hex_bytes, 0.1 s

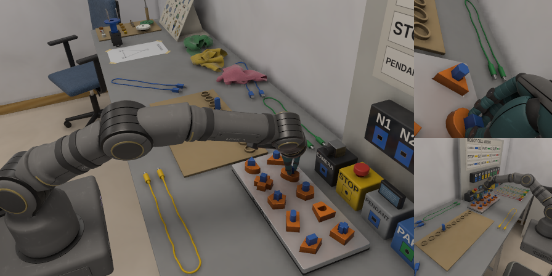R 171 583 696, 0 100 3, 49 -3 87, 7, tips 12 28 104, 21 49 106, 5 46 105. Base. Camera 635, -4 56 82, 100 7 0

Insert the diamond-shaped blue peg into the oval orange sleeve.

8028037A4800800800DAA8007F180180180C8008008117FF800800800
